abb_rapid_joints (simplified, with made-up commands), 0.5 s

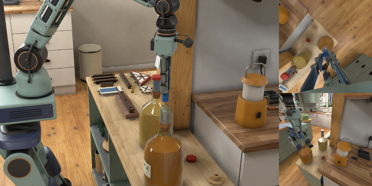R joints 16 26 -24 85 11 71 -11, 470 -284 405, 0 0 -100, -51 -86 0, 23. Torso joints 405. Base. Camera 38 -1557 946, 24 89 -39, 97 -26 0
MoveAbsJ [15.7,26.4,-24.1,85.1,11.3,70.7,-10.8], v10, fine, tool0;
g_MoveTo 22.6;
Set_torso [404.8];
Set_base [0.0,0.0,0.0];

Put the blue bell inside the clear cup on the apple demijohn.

MoveAbsJ [15.6,26.5,-24.0,85.8,11.3,69.8,-10.7], v10, fine, tool0;
g_MoveTo 19.7;
